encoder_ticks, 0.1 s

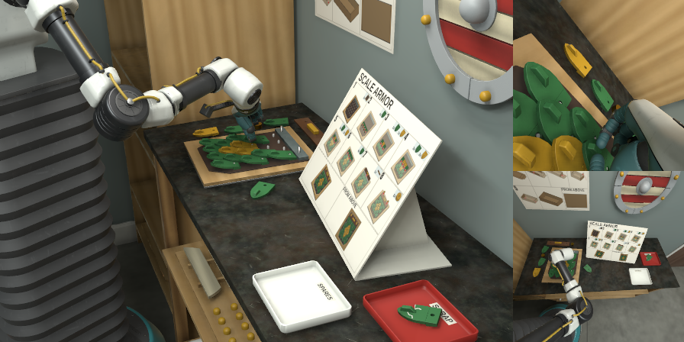R joints -2 41 99 70 -61 -66, 437 -360 32, 28 -7 -96, 47 88 7, 1, tips 17 35 106, 19 57 108, 6 44 67, -10 42 59, -21 40 54. Torso joints 456. Base. Camera -675 -1574 748, 61 66 -44, 72 -69 -4
2031,2518,3179,2839,1353,1292,1,17,35,106,19,57,108,6,44,67,-10,42,59,-21,40,54,456,0,0,2048

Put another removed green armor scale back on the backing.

2031,2518,3179,2839,1353,1292,3,17,33,106,18,60,108,6,44,66,-10,42,59,-21,40,54,456,0,0,2048
